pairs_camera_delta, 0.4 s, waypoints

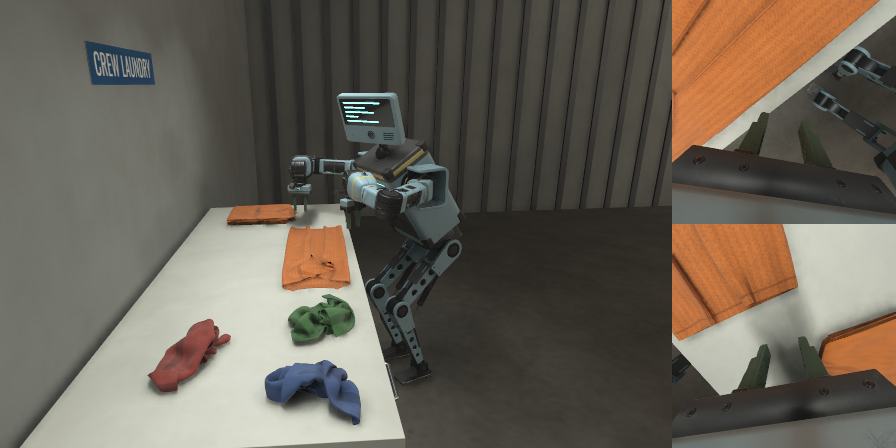R -179 -77 2279, 2 96 28, -99 -2 12, 40. L 76 4 1986, 2 95 30, 75 -21 62, 43. Base. Camera 1489, -2 -96 -29

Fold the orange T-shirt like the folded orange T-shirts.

R: position x=-6 y=+23 z=-30 rotation rx=+0.8 ry=+27.1 rz=+8.3 grip=+3 | L: position x=-33 y=-18 z=+81 rotation rx=-0.2 ry=-15.5 rz=-4.9
